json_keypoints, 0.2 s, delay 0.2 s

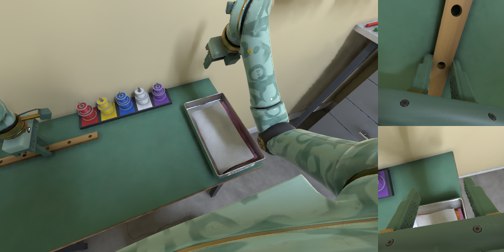R 562 -276 170, 50 -1 -87, -1 -100 0, 65. L 532 338 14, 0 0 -100, -100 0 0, 25. Base. Head -20 57. Camera 146 -24 524, 51 -19 -84, -35 -94 0
{"right": {"points": [502.2, -275.4, 274.0, 562.7, -233.8, 170.0, 562.2, -318.5, 170.3]}, "left": {"points": [532.1, 338.6, 133.9, 509.7, 338.3, 13.8, 555.1, 338.4, 13.9]}, "base": [0.0, 0.0, 0.000], "head": [-0.353, 1.001]}

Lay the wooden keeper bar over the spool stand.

{"right": {"points": [502.2, -275.6, 273.9, 562.7, -234.0, 170.0, 562.1, -318.7, 170.2]}, "left": {"points": [531.5, 336.7, 152.6, 522.4, 336.4, 32.5, 542.4, 336.4, 32.6]}, "base": [0.0, -0.2, 0.000], "head": [-0.354, 1.001]}
